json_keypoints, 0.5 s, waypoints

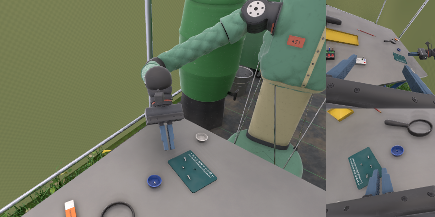R 855 -297 53, 56 49 -67, 66 -75 0, 7. L 746 181 184, 71 -62 -32, -58 -78 24, 110. Camera 1292 -78 563, -70 -38 -60, -48 88 0
{"right": {"points": [787.0, -355.7, 132.8, 845.6, -286.4, 53.0, 863.6, -307.1, 53.0]}, "left": {"points": [660.6, 256.1, 222.6, 708.4, 130.4, 199.4, 783.4, 232.0, 168.3]}}

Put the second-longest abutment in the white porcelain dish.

{"right": {"points": [775.6, -324.6, 122.2, 829.5, -250.0, 42.9, 854.7, -277.6, 43.0]}, "left": {"points": [660.3, 256.2, 222.5, 708.3, 130.6, 199.4, 783.3, 232.1, 168.4]}}
